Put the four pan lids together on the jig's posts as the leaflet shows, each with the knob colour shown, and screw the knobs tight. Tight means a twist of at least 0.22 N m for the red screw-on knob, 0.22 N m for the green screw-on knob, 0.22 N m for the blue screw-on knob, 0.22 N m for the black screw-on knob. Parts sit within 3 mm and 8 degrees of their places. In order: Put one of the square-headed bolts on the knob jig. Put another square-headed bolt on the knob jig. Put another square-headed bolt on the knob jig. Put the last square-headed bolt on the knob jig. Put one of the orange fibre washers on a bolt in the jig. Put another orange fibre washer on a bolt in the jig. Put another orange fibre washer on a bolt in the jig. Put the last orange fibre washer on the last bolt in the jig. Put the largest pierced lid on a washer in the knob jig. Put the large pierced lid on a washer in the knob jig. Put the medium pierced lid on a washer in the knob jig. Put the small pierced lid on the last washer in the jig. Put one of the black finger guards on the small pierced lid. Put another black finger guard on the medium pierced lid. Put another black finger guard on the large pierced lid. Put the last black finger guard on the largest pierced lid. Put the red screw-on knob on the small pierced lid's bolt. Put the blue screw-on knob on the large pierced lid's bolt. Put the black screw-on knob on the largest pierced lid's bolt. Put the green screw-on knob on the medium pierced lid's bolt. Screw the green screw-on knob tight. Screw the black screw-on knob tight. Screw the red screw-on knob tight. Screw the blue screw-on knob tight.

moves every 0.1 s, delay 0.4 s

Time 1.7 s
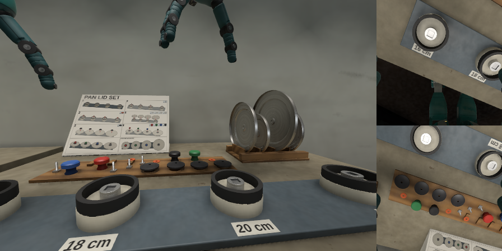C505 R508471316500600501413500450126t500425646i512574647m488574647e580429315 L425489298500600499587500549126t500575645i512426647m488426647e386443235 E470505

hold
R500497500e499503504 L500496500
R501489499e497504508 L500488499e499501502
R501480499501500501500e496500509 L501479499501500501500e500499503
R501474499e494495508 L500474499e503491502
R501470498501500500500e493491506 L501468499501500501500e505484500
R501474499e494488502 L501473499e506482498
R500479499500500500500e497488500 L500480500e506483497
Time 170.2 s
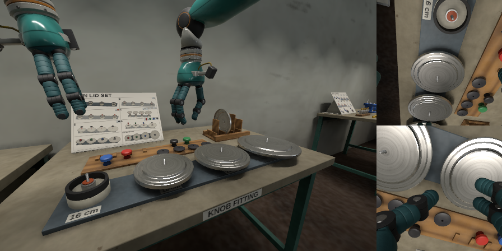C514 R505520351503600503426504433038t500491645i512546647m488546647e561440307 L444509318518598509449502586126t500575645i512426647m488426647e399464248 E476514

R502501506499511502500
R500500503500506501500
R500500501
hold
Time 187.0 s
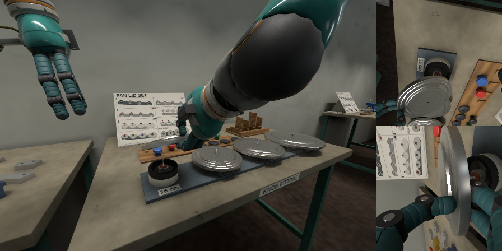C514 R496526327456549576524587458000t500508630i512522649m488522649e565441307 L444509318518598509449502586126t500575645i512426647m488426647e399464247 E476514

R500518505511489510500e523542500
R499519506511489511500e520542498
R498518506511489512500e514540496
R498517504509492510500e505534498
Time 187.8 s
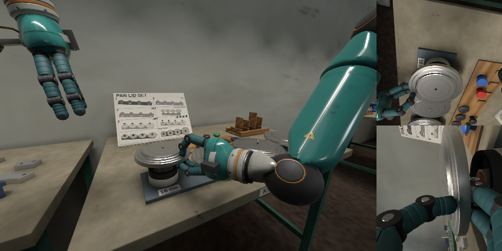C514 R495540331424508565506600495000t500509629i512523649m488522649e584477310 L444509318518598509449502586126t500575645i512426647m488426647e399464247 E476514

hold
R500500500
R500502500499500499500
R501504500498500498500
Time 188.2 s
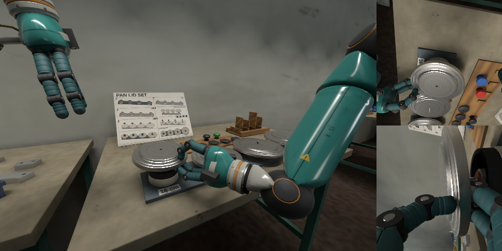C514 R494542331422500562500600500000t500508630i512523649m488522649e584484310 L444509318518598509449502586126t500575645i512426647m488426647e399464248 E476514

R502505500498500498500
R501505500498500498500
R501505501498500498500
R501505501498500498500
R501505501498500498500
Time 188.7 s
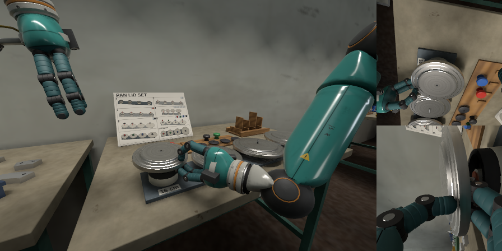C514 R495543331422503562502600498000t500508630i512523649m488522649e584483310 L444509318518598509449502586126t500575645i512426647m488426647e399464248 E476514

R500505500498500499500
R500505500
R500505500
R500505500
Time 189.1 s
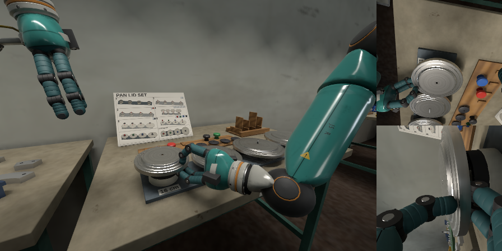C514 R495546331422507562505600495000t500509629i512523649m488522649e584483310 L444509318518598509449502586126t500575645i512426647m488426647e399464248 E476514

R500505500
R500505500
R500505500
R500506500
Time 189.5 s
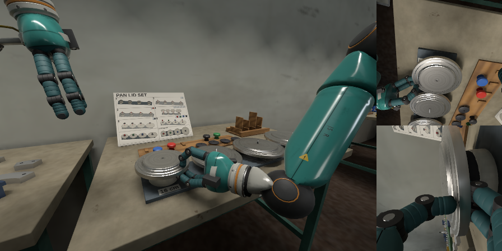C514 R495548331422510562507600493000t500508630i512523649m488522649e584484310 L444509318518598509449502586126t500575645i512426647m488426647e399464248 E476514

R500506500
R500505500
R500505499
R500505499
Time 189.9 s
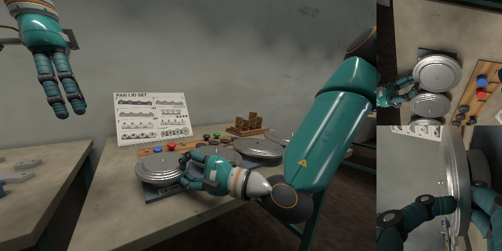C514 R495551331422509562506600493000t500508630i512523649m488522649e583486310 L444509318518598509449502586126t500575645i512426647m488426647e399464248 E476514

hold
R500500500
hold
hold
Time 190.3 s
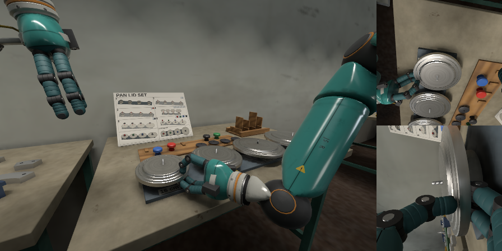C514 R495553331422509562506600493000t500509629i512523649m488522649e583488310 L444509318518598509449502586126t500575645i512426647m488426647e399464248 E476514

hold
hold
hold
R501499501t500494506i500508500m500507500
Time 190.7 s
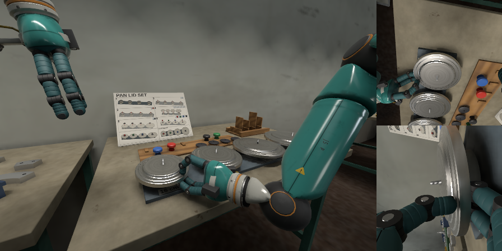C514 R495554331422509562506600493000t500508629i512522649m488522649e582488310 L444509318518598509449502586126t500575645i512426647m488426647e399464248 E476514

Rt500480512i500513500m500513500
R500500500t500483510i500508498m500509498
Rt500486505i500508498m500509498
Rt500493500i500505497m500503498
Rt500495501i500508497m500501499
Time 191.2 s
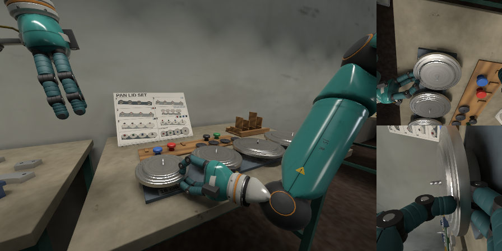C514 R495553331422509562506600493000t500508630i512523649m488523649e583488310 L444509318518598509449502586126t500575645i512426647m488426647e399464248 E476514

Rt500493505i500510498
Ri500512499m500499500
Ri500514502
Ri500511502
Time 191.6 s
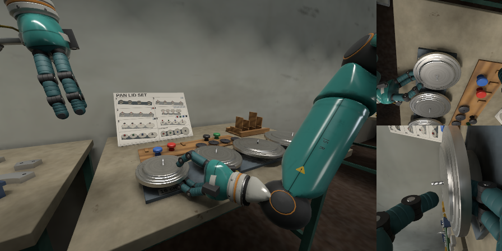C514 R495553332422509562506600493024t500490640i512530647m488533647e583488310 L444509318518598509449502586126t500575645i512426647m488426647e399464248 E476514

Ri500508502
Ri500505502
R501504499499500499500i500504503 Lt500495500i500504500m500504500
R501504500497500496500i500503502 Lt500488500i500512500m500512500
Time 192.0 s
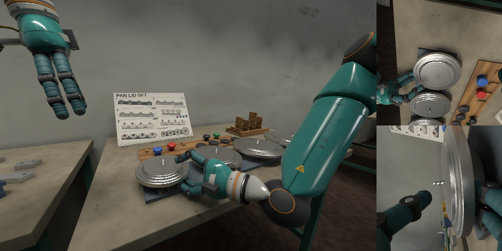C514 R495552332422509562506600494033t500483645i512533646m488532647e583488310 L444509318518598509449502586126t500575645i512426647m488426647e399464248 E476514

R500503500494500493500i500502501 Lt500488500
R499503501491500490500i500501498 Lt500490500i500510499m500510499
R499503500490500487500i500503497m500500501 Lt500493499i500510499m500510499
R504502497491500488500i500506497m500502501 Lt500494500i500511500m500511500
R509502493492500491500i500507497 Lt500495500i500511500m500512500
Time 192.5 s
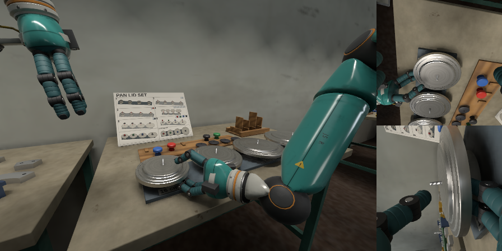C514 R495553332422514561511599490033t500483645i512533649m488532647e583486310 L444509318518598508449502586116t500567646i512434648m488434647e399464248 E476514

R512501491493500492500i500507498m500501500e514488496 Lt500494500i500512500m500513500
R512496491494499492500i500507500 Lt500493500i500511500m500512500
R507484496493500490500i500499501 Lt500492500i500512500m500511500
R502472499491500488500i500496502e505458493 Lt500492500i500505500m500505500
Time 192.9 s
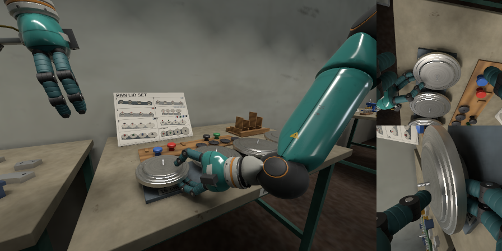C514 R496555331427535558527594477032t500483645i512531646m488532647e583477311 L444509318518598509449502586094t500558645i512447647m488446647e399464248 E476514

R503463499489502487500i500495501m500500499e508451489 Lt500491500i500505500m500505500
R507459498489504487500e506447485 Lt500491500
R513461497490506488500i500498500 Lt500501500m500502500
R518460497491507489500e505447477 Lt500492499i500509499m500508499
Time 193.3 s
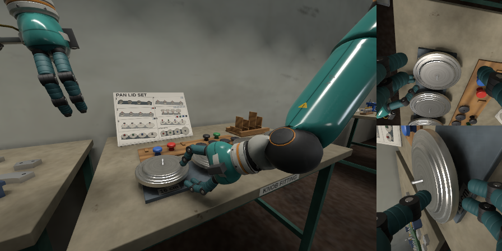C514 R500550328433551553540586467035t500483645i512537646m488533647e588468309 L444508318518598509449502586073t500550646i512460647m488460647e399464248 E476514

R523463495490508488500e507451474 Lt500498500i500501500m500501500
R526462496489510489500 Lt500489499i500506499m500506499
R530463496489511489500e508457466 Lt500499500i500496500m500497500
R533467496489512490500e518475469 Li500497500
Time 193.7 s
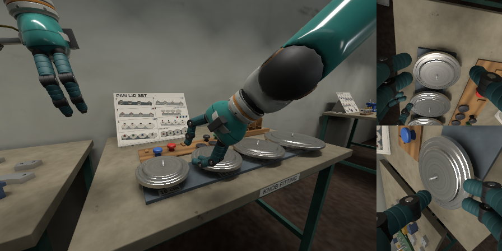C514 R505534327447570548551572452033t500483645i512533646m488533646e591446303 L444509318518598509449502586063t500543646i512463647m488463647e399464247 E476514

R535470495489512491500e530498476 Lm500496501
R537471494489512491500e536513482
R540475493488512491500e535522487
R542479493487512492500e532527489
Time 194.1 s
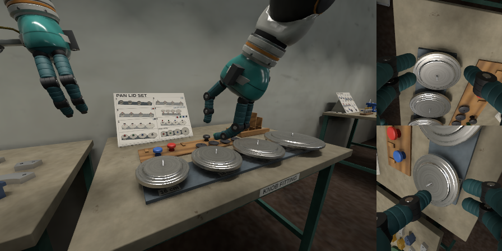C514 R517518324465584542552555434033t500483645i512533646m488533646e595426289 L444509318518598508449502586053t500536645i512466646m488466646e399464248 E476514

R544481493487513493500e529528489
R547484493488514493500e525527489
R549487493488514494500e522525487
R550490494488514494500
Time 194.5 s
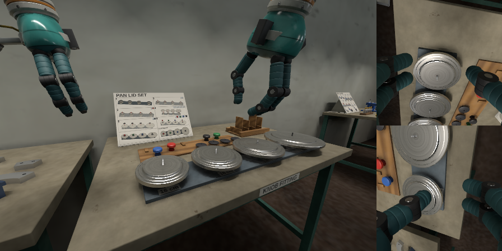C514 R533506321482593531544536418033t500483645i512533646m488533646e610430280 L444509318518598509449502586058t500538645i512464646m488463647e399464248 E476514

R552492494489514495500
R552494493489515496500
R548497493491513497500
R540499494493511497500e511514484
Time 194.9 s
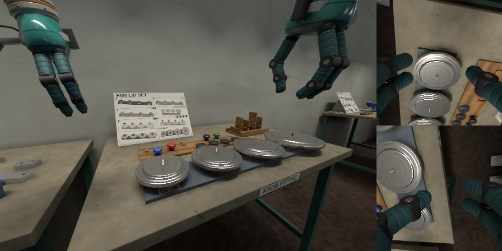C514 R553500317493599516529517406033t500483645i512533646m488533646e622442274 L444509318518598509449502586058t500538645i512464646m488463647e399464248 E476514

R526500497496507497500
R512501499498504498500
hold
hold
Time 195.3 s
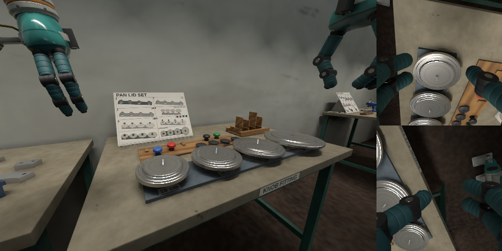C514 R574497313498600503511503401033t500483645i512533646m488533646e630453266 L444509318518598509449502586058t500538645i512464646m488463647e399464248 E476514

hold
hold
B501498500
B502495500
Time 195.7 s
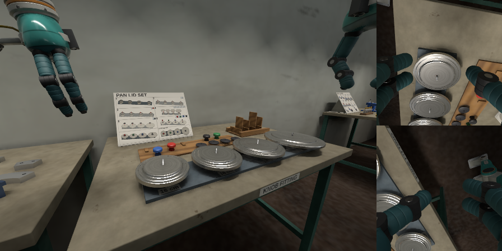C514 R579497312500600500506500400033t500483645i512533646m488533646e632455263 L444509318518598509449502586058t500538645i512464646m488463647e399464248 E476514

B503493500
B503491500
B504489500
B505486500
B506484500
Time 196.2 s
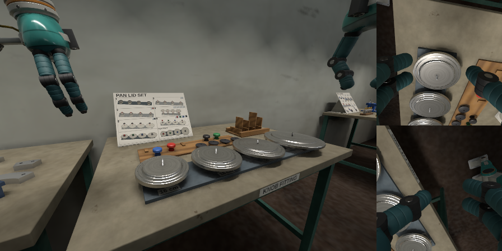C514 R579497313500600500506500400033t500483645i512533646m488533646e632455264 L444509318518598509449502586058t500538645i512464646m488463647e399464248 E476514

B507482500
B508480500
B509478500
B509476500
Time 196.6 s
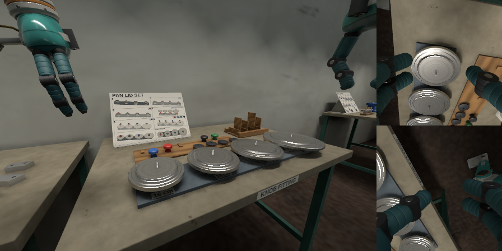C514 R579497313500600500506500400033t500483645i512533646m488533646e632455264 L444509318518598509449502586058t500538645i512464646m488463647e399464248 E476514

B510475500
B510473500
B511471499
B512469499
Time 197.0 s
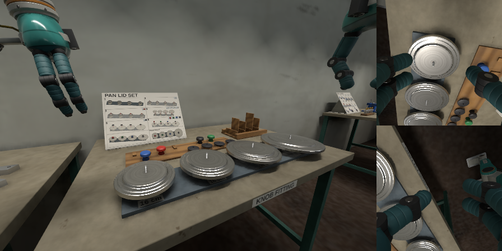C514 R579497313500600500506500400033t500483645i512533646m488533646e632455264 L444509318518598509449502586058t500538645i512464646m488463647e399464248 E476514

B512468500
B512467500
B513466500
B514464500
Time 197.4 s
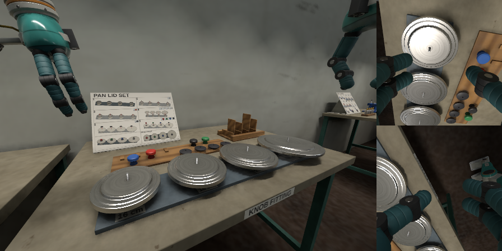C514 R579497313500600500506500400033t500483645i512533646m488533646e632455264 L444509318518598509449502586058t500538645i512464646m488463647e399464248 E476514

B514463500
B515462500
B515462500
B515462500
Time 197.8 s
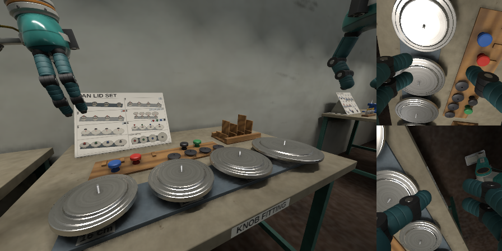C514 R579497313500600500506500400033t500483645i512533646m488533646e632455264 L444509318518598509449502586058t500538645i512464646m488463647e399464248 E476514

B515461500
B515460500
B515460499
B515460499
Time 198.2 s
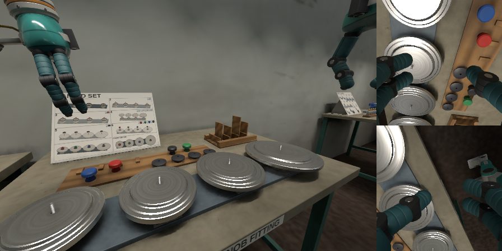C514 R579498313500600500506500400033t500483645i512533646m488533646e632455264 L444509318518598509449502586058t500538645i512464646m488463647e399464248 E476514

B515461500
B515460500
B515461500
B515461500
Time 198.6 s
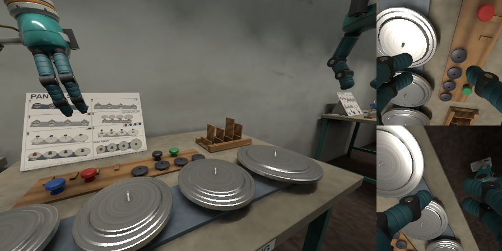C514 R579498313500600500506500400033t500483645i512533646m488533646e632455264 L444509318518598509449502586058t500538645i512464646m488463647e399464248 E476514

B515462500
B515463500
B514464500
B513464500
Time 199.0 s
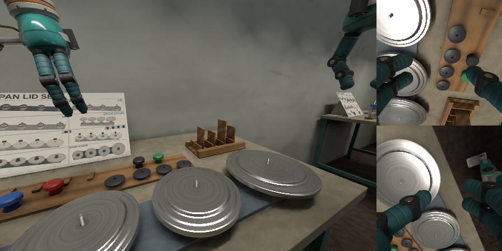C514 R579498313500600500506500400033t500483645i512533646m488533646e632455264 L444509318518598509449502586058t500538645i512464646m488463647e399464248 E476514

B513465500
B513467500
B512469499
B512470499
